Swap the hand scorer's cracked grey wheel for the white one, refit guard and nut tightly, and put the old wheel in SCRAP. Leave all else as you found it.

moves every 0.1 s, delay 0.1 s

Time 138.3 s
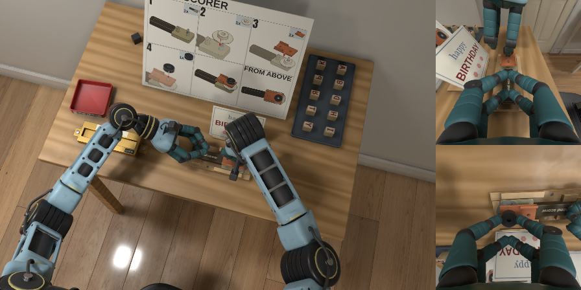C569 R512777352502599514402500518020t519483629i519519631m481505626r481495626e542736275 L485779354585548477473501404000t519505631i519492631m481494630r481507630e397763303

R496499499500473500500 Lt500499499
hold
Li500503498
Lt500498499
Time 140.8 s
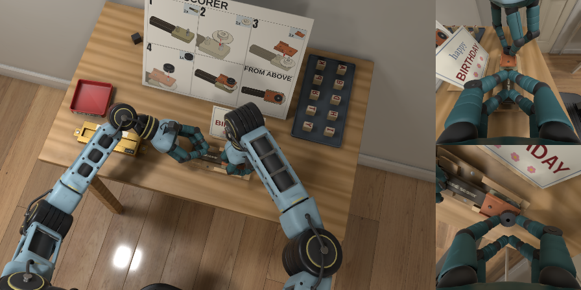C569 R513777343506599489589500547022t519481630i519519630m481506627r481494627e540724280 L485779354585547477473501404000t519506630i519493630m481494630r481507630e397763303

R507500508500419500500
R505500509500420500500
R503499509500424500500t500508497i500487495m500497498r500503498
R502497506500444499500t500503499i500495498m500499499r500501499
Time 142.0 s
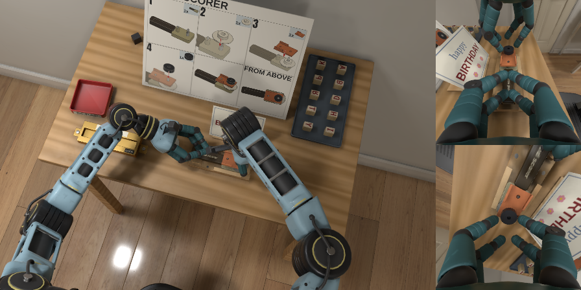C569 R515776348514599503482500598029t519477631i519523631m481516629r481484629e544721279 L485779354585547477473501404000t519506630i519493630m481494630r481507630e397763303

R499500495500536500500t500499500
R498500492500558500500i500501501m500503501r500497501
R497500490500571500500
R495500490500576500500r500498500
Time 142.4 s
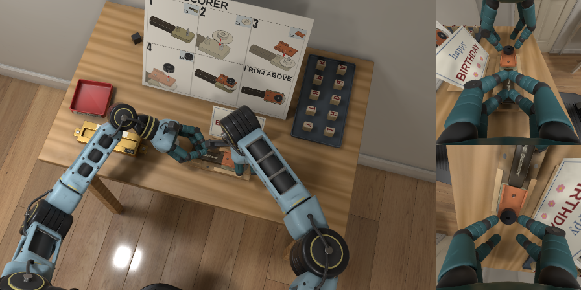C569 R515776347514599499511500599030t519477631i519523631m481522631r481478631e543721279 L485779354585547477473501404000t519506630i519493630m481494630r481507630e397763303

R494500490500578500500m500501500e492509501
R492500492500579500500
R491500493500579500500
R491500496500579500500
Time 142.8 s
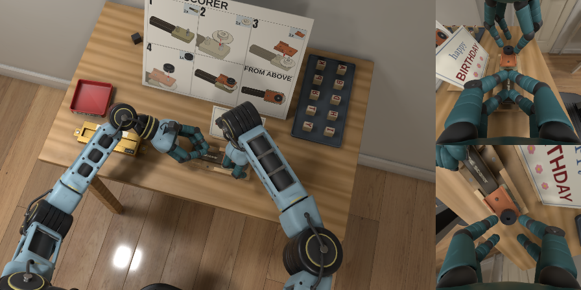C569 R513776344507599488587500549031t519476631i519524631m481523631r481476631e540724280 L485779354585547477473501404000t519506630i519493630m481494630r481507630e397763303

R490500498500579500500
R490500501500579500500
R490500503500580501500
R491500505500580501500
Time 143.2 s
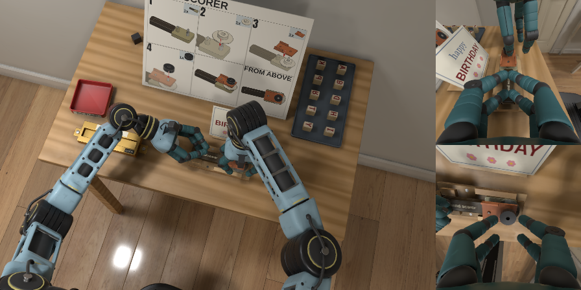C569 R509776343495599488594500466031t519476631i519524631m481523631r481476631e541726279 L485779354585547477473501404000t519506630i519493630m481494630r481507630e397763303

R493499506500579501500
R495500508500579501500e506513495
R497500509500579500500
R498500510500579501500
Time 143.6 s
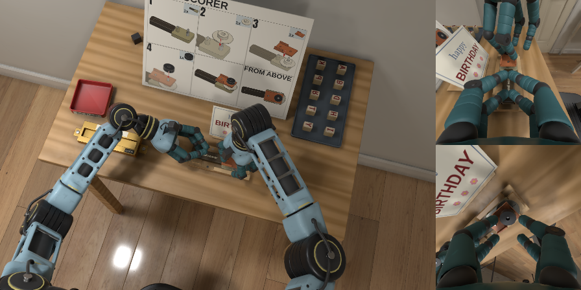C569 R507776346487599496535501406031t519476631i519524631m481523631r481476631e543730277 L485779354585547477473501404000t519506630i519493630m481494630r481507630e397763303

R501500510500579501500 Li500503499
R503500509500579501500
R506500508500579501500
R507499507500579501500
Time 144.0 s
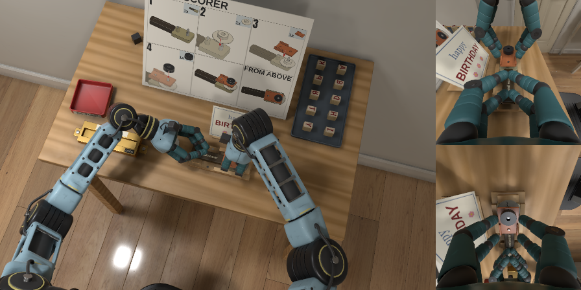C569 R507776349488599507451501413031t519476631i519524631m481523631r481476631e545733276 L485779354585547477473501404000t519506630i519492631m481494630r481507630e397763303

R509499506500580501500e495509499
R510500504500580500500
R510500501500579500500
R510501499500579500500 Lr500498499
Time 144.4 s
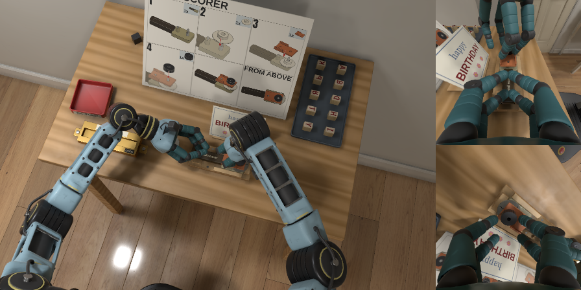C569 R510776351497599514402500481031t519476631i519524631m481523631r481476631e543735275 L485779354585547477473501404000t519506630i519492631m481494630r481507630e397763303

R510501497500579500500
R508502496500567500500
R506503496500544500500
R503503498t500505500i500494500m500495500r500505500 Lm500502499
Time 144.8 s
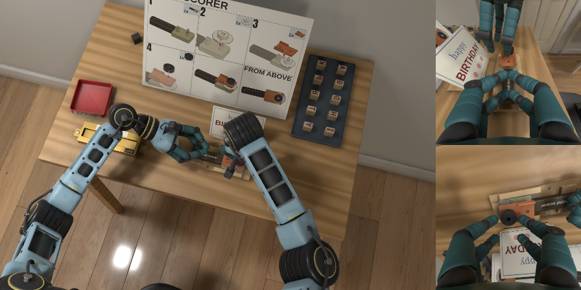C569 R513776351508599511418500558031t519476631i519524631m481523631r481476631e540736276 L485779354585547477473501404000t519506630i519492631m481494630r481507630e397763303

R501502499
Rt500505500i500494500m500495500r500505500
Rt500502500i500499499m500495500r500505500
Rt500499500i500500499m500495500r500505500
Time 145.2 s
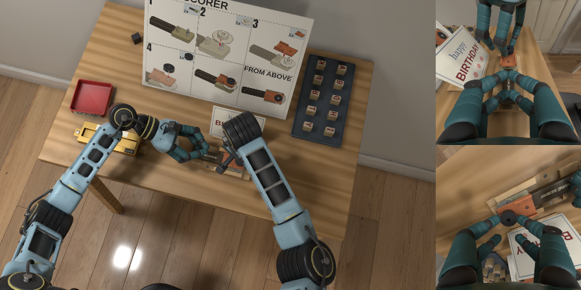C569 R514777351509599511426500567024t519480631i519521632m481519631r481481631e540737276 L485779354585547477473501404000t519506630i519492631m481494630r481507630e397763303

Rt500504499i500492498m500496499r500504499
Rt500509497i500484495m500490496r500510496
Rt500513495i500478492m500484492r500516493 Li500504498
R499500500500487500500t500513495m500485493r500514493
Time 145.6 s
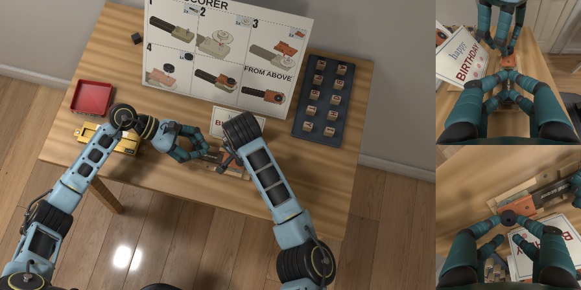C569 R514777351509599511425500567022t519481631i519520631m481511629r481489629e540737276 L485779354585547477473501404000t519506630i519492631m481494630r481507630e397763303

R496500501500464500500t500514495i500478491
R493500502500442500500m500493497r500507497
R491499502500428500500
R490500500500423500500
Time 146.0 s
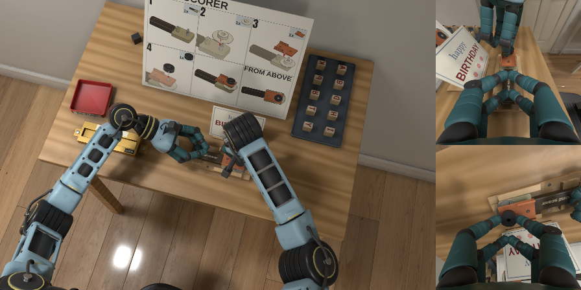C569 R512777351505599513406500534021t519482630i519519631m481506627r481494627e542736276 L485779354585547477473501404000t519506630i519493630m481494630r481507630e397763303

R490499498500421500500
R490500496501421500500 Lr500497499
R491500494501421500500e502496501 Li500503499
R493500491500421500500
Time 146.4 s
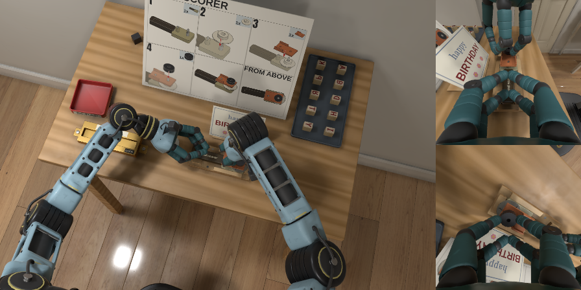C569 R509777351493599512413500451021t519482630i519519631m481506627r481494627e544734275 L485779354585547477473501404000t519506630i519493630m481494630r481507630e397763303

R494499490500421500500
R497499489500420500500
R499500488500420500500
R501500488500421500500
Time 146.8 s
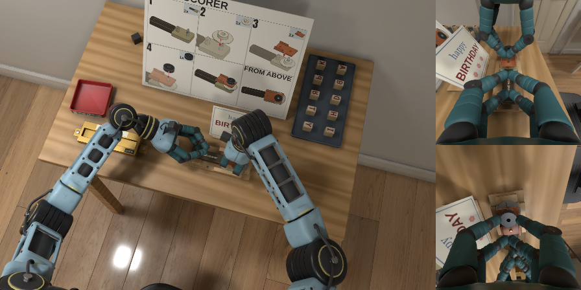C569 R507777348486599503481500402021t519482630i519519631m481506627r481494627e544731277 L485779354585547477473501404000t519506630i519492630m481494630r481507630e397763303

R504500488500421500500
R506499490500421500500
R508499491500421500500
R509499493500421500500 Lm500503499
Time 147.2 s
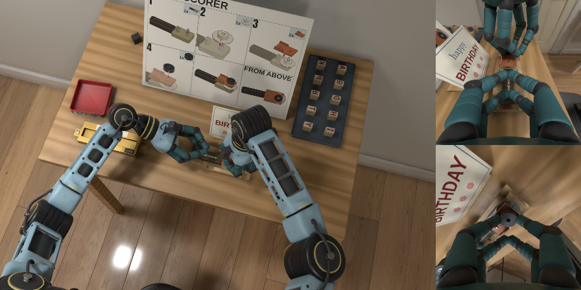C569 R507777345489599492562500422021t519482631i519519631m481506627r481494627e542728278 L485779354585547477473501404000t519506630i519492630m481494630r481507630e397763303

R511500494500421500500
R511500497500421499500
R512500499501421499500
R511499501500421500500e498495501
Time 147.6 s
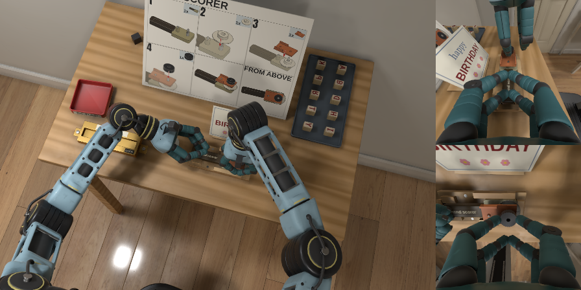C569 R511777343499599487600500496021t519482631i519519631m481506627r481494627e540724280 L485779354585547477473501404000t519506630i519492630m481494630r481507630e397763303

R511499503500421500500e501497500
R509500505500420500500
R508500507500420499500 L500503499
R505500509500420499500
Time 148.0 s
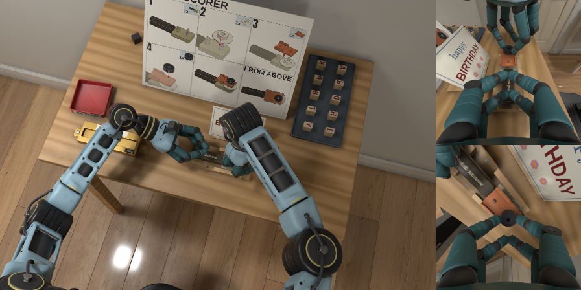C569 R514777344510599491568500574021t519482631i519519631m481506627r481494627e541723279 L485779354585547477473501404000t519506630i519492630m481494630r481507630e397763303

R503499509500421499500
R502498508500434500500t500507498i500489497m500496499r500504499
R501497505500457500500t501500500i500499500m500501500r500501500
R500496502t500498500i500502500m500502500r500498500
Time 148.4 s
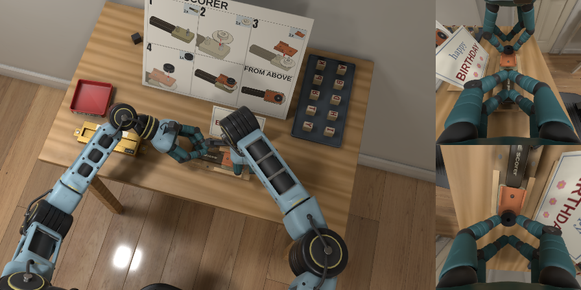C569 R515777347514599502493499600022t519481631i519520631m481506627r481493627e544721279 L485779354585547477473501404000t519506630i519492630m481494630r481507630e397763303

Rt500496500i500504500m500504500r500496500
R500497499500498500500t499496500i500504499m500504500r500495500
hold
Rt500499500i500500499m500509502r500491502
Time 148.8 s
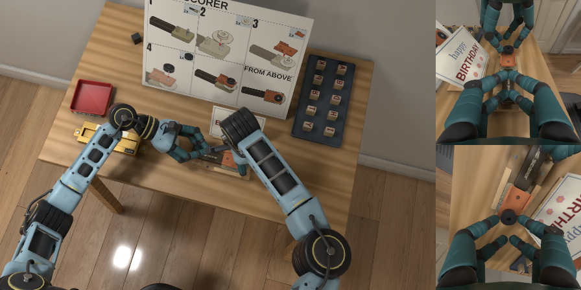C569 R515776348514599503482499598030t519477631i519524631m481510627r481490628e544721279 L485779354585547477473501404000t519506630i519492630m481494630r481507630e397763303

Ri500499500m500510503r500490503
R500500499500504500500m500510503r500490503
R500500496500524500500m500507502
R500500493500547500500r500496501
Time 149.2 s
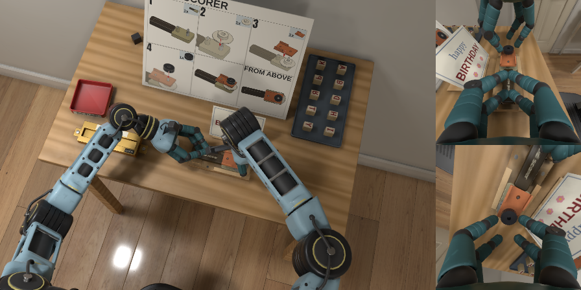C569 R515776348514599503484499599031t519477631i519524631m481520630r481480630e544721279 L485779354585547477473501404000t519506630i519492630m481494630r481507630e397763303

R498500491500566500500
R497500490500575500500m500502500
R494500490500578501500
R493500491500579501500e493508502
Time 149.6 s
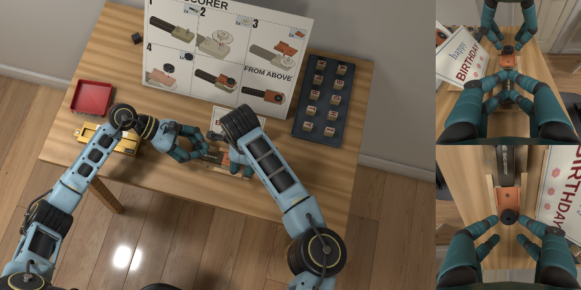C569 R515776345512599494550499587031t519477631i519523631m481523631r481477631e541722280 L485779354585547477473501404000t519506630i519492630m481494630r481507630e397763303

R492500493500579500500e494510500
R490500495500579500500
R490500497500579500500
R490500499500579500500
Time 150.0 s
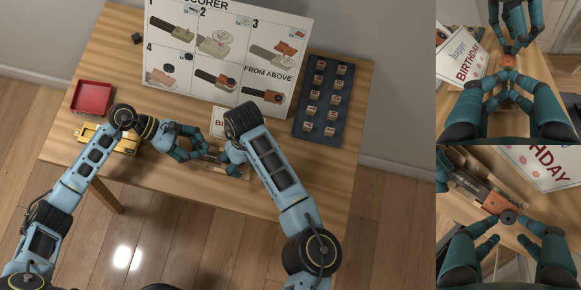C569 R512776343503599487598500519030t519477631i519523631m481524631r481477631e540725279 L485779354585547477473501404000t519506630i519492630m481494630r481507630e397763303

R490500502500579501500
R491500504500579501500
R492500506500579501500 Li500504498
R494499507500579501500
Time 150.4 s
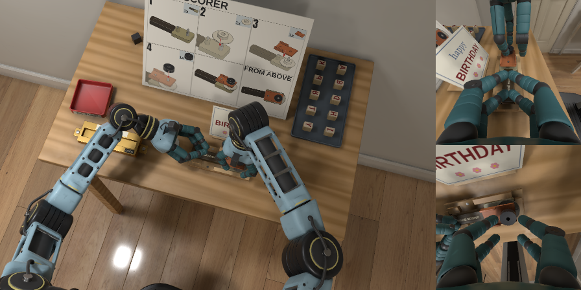C569 R508776344491599490578500437030t519477631i519523631m481524631r481477631e542727278 L485779354585547477473501404000t519506630i519492630m481494630r481507630e397763303

R496500508499579501500
R498500509500580501500e505513495 Li500504499
R500500510500580501500
R502500510500580501500
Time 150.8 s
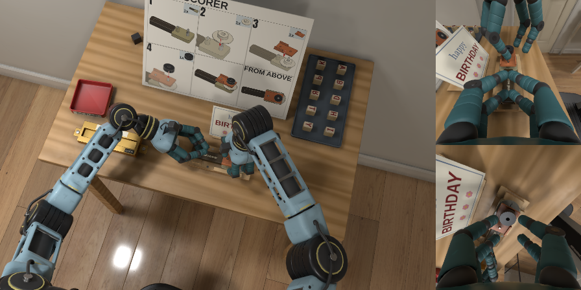C569 R507776347486599499514500401031t519477631i519523631m481524631r481477631e544730277 L485779354585547477473501404000t519506630i519493630m481494630r481507630e397763303

R504499509500579501500
R506500508500579501500
R508500506500579501500
R509500505500579500500
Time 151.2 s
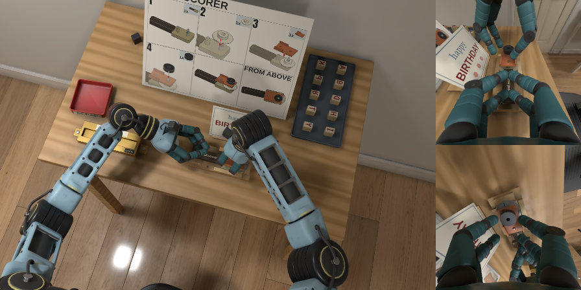C569 R508776350490599510433500425031t519477631i519523631m481524631r481477631e545733276 L485779354585547477473501404000t519506630i519493631m481494630r481507630e397763303

R510500502500579500500
R510499501500579500500e489507501 Li500503498
R510500498500579501500
R510501496500575501500
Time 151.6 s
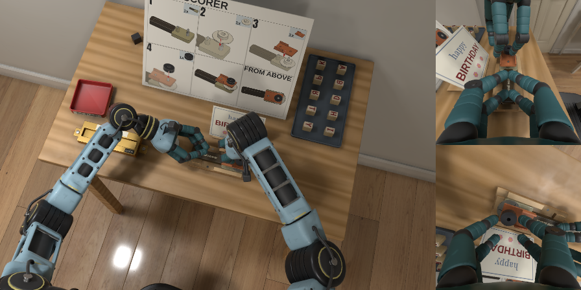C569 R511776351502599514401500513031t519477631i519523631m481524631r481477631e542735276 L485779354585547477473501404000t519506630i519493630m481494630r481507630e397763303

R507503496500555500500
R504504497500532500500t500504500i500495500m500496500r500505500
hold
Rt500504500i500495500m500496500r500505500
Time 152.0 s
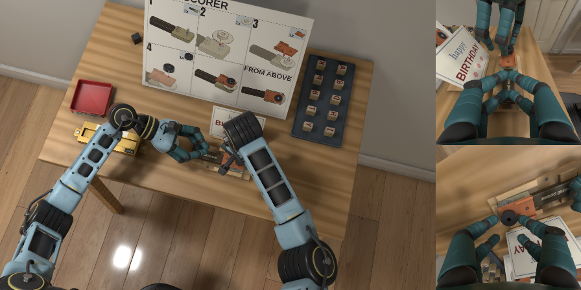C569 R514777350509599511424500565027t519478631i519522631m481522631r481479631e540737276 L485779354585547477473501404000t519506630i519493630m481494630r481507630e397763303

Ri500501500m500496500r500505500
Rt500499500m500496500r500504500
Rm500496500
Rt500502500i500495499r500503499
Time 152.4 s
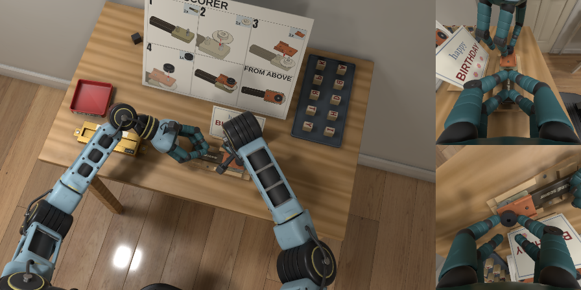C569 R514777350509599511425499566027t519479631i519522631m481518631r481484631e540737276 L485779354585547477473501404000t519506630i519493630m481494630r481507630e397763303

Rt500508498i500487496m500492497r500509496
Rt500513496i500480493m500485494r500516493
Rt500513495i500479492m500485493r500516493
R500499500500496500500t500514495i500479492m500488495r500512495
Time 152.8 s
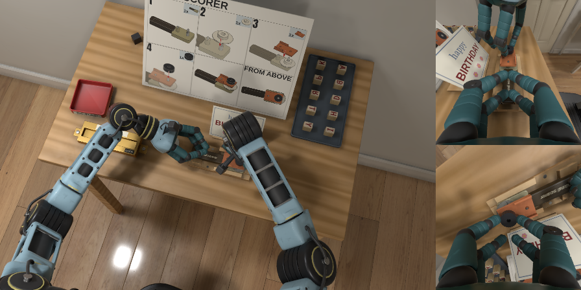C569 R514777350509599511425499566022t519481631i519520631m481508628r481494627e540737276 L485779354585547477473501404000t519506630i519493630m481494630r481507630e397763303

R498499501500476500500
R495499502500453499500i500479492m500492496
R492499502500434499500r500508496
R490499501500425500500
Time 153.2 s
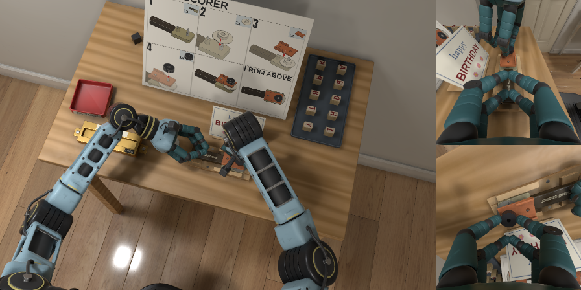C569 R513777351506599513409500542022t519482630i519520631m481507628r481496627e542736276 L485779354585547477473501404000t519506630i519493630m481494630r481507630e397763303

R490499499500422500500
R490499497500421500500
R491499495500421500500
R491499493500421500500
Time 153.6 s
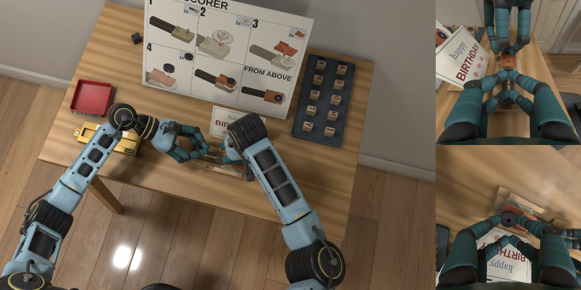C569 R509777351495599513408500460022t519482630i519520631m481507627r481496627e544734275 L485779354585547477473501404000t519506630i519493630m481494630r481507630e397763303

R493499491500421500500
R495499490500421500500
R498499489500421500500e494494504 Li500504499
R500499488500421500500
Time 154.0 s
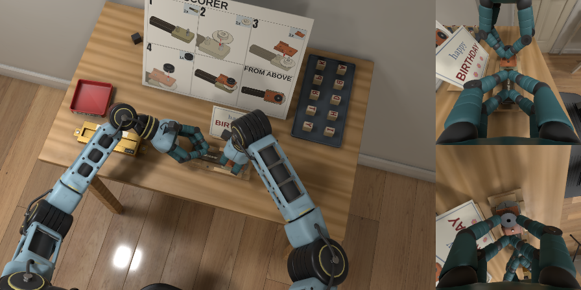C569 R507777349487599504470500405021t519482631i519520631m481507627r481496627e544731277 L485779354585547477473501404000t519506630i519493630m481494630r481507630e397763303

R502499488500421500500
R505499489500421500500
R507499490500420500500
R508499491500420500500
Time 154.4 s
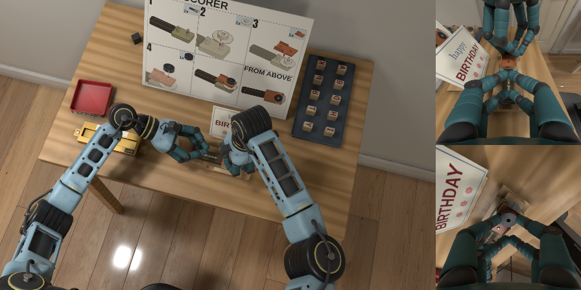C569 R507777345488599493553500415021t519482631i519519631m481507627r481496627e542728278 L485779354585547477473501404000t519506630i519493631m481494630r481507630e397763303

R510499493500421500500
R511499495500421500500
R512499498500421500500
R512499500500421499500
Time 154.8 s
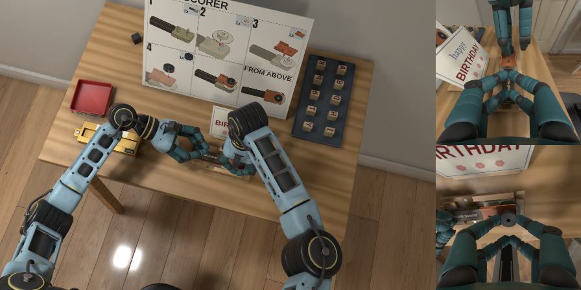C569 R510777343498599487599500486021t519481631i519519631m481507627r481496627e540725279 L485779354585547477473501404000t519506630i519493631m481494630r481507630e397763303

R511499502500421499500
R510499504500421500500
R509499506500421500500
R507499508500421500500
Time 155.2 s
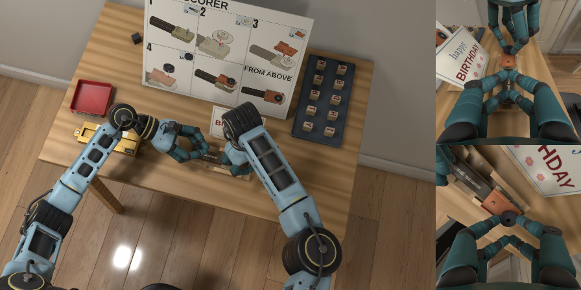C569 R514777344509599490575500566021t519482631i519519631m481507627r481496627e541722280 L485779354585547477473501404000t519506630i519493631m481494630r481507630e397763303

R505499509500421500500
R503499509500424500500t499510497i500484495m500494497r500506497e508499497
R501498507500444500500t500503499i500494498m500498499r500502499
R500497503t500499500i500501500m500501500r500499500
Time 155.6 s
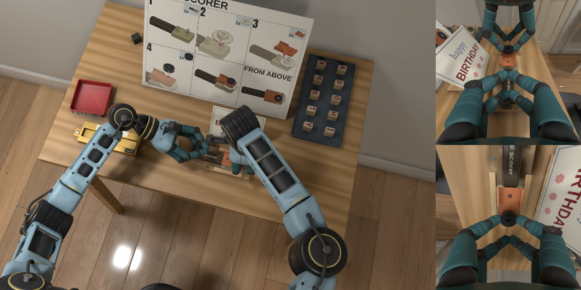C569 R515777347514599500501500600022t519482631i519520631m481508628r481496627e543721279 L485779354585547477473501404000t519506630i519493631m481494630r481507630e397763303

R500497501t500497500i500503500m500503500r500497500
Rt500495500i500504500m500505500r500495500
R500498500500499500500m500504500 Li500503498
Rt500499500i500501500m500508502r500490502
